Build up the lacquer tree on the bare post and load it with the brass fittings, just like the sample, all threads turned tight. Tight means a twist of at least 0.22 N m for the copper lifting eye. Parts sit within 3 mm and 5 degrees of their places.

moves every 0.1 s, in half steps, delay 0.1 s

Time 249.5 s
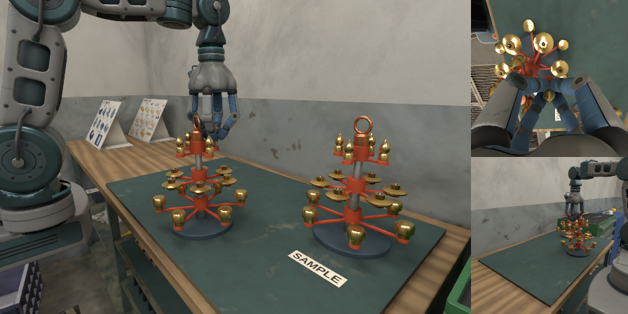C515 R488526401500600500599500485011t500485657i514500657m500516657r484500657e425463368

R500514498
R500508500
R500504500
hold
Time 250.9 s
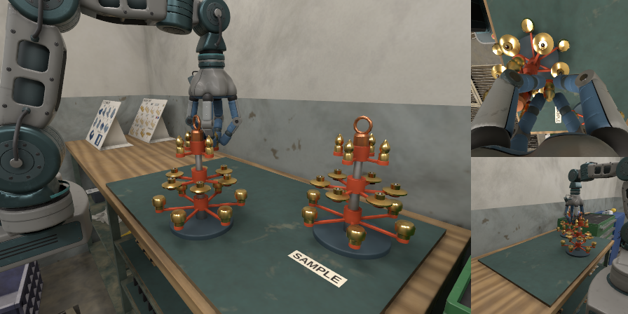C515 R489529401500600500599500485025t500478657i522500658m500522657r477500657e425463368

R500488500t500496500i504500499m500504500r497500500
R500468500
R496454507i502500500r497500500
R491448521e505502505
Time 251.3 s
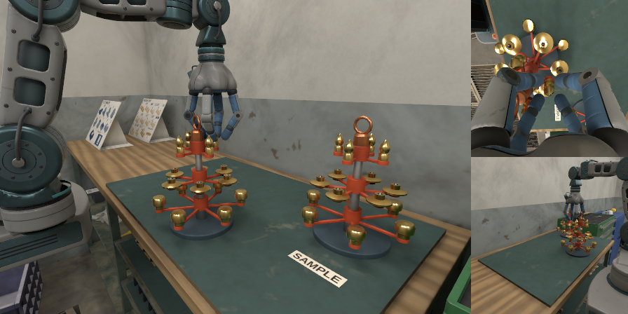C515 R488524401500600500599500485033t500474657i526500657m500526657r475500657e425463368

R485462540502500499500t500488500i512500500m500512500r488500500e504504507
R476492558t500487500i513500500m500513500r487500500e497502512
R464514576503500497500m500511500r489500500
R451524587
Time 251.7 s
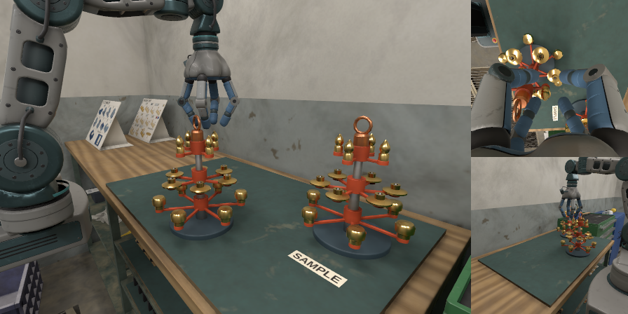C515 R484519411502600501599499485054t500463657i536500657m500536657r464500658e425463370

R448526584
R458528576i501500500
R488528571
R527530568500500502500
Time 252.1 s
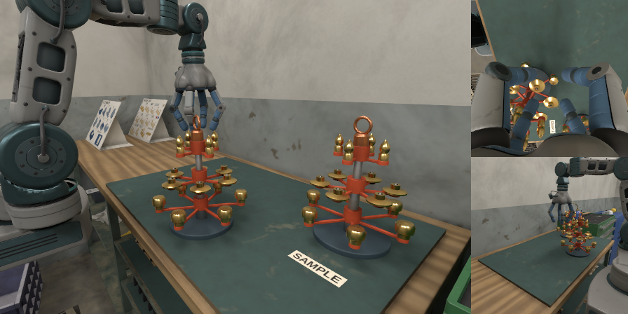C515 R475526431503600501599498485060t500460657i539500657m500539657r461500658e425463377

R559530563
R578530553499500504500
R573524539
R557522528
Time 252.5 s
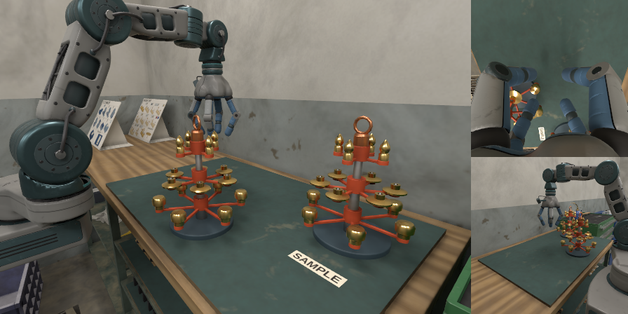C515 R489532442500600500599500485060t500460657i539500657m500539657r461500658e439468391

R535516516500500500500
R515508506
R504502501
hold
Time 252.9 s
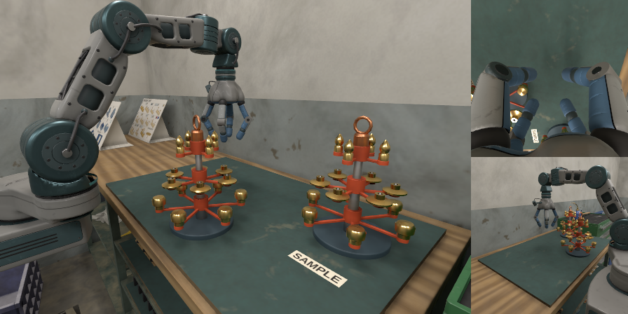C515 R494534445499600500599501485060t500460657i539500657m500539657r461500658e443471394

hold
hold
hold
R500498498
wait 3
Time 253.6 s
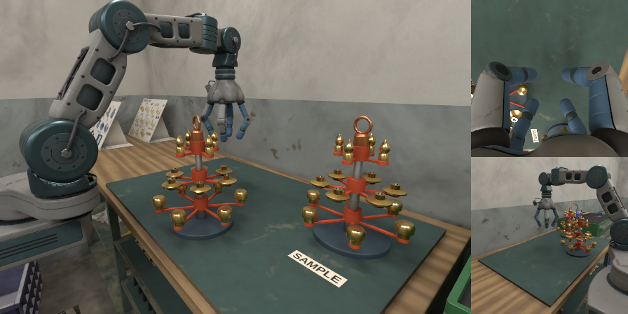C515 R494534444500600500599500485060t500460657i539500657m500539657r461500658e442470394

hold
hold
hold
hold
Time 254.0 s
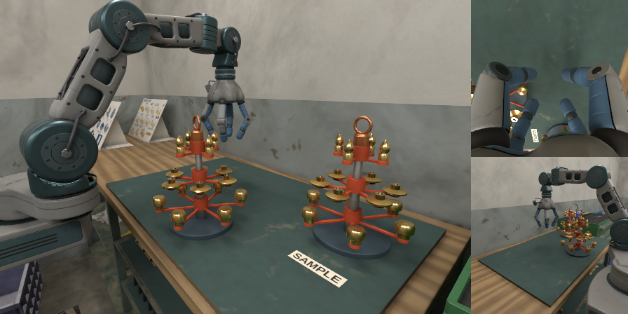C515 R494534444500600500599500485060t500460657i539500657m500539657r461500658e442470394

hold
hold
hold
hold
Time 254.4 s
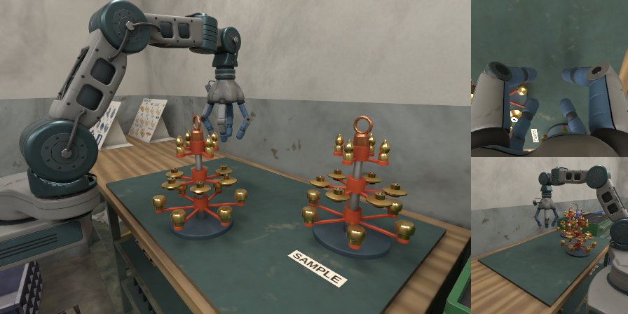C515 R494534444500600500599500485060t500460657i539500657m500539657r461500658e442470394

done
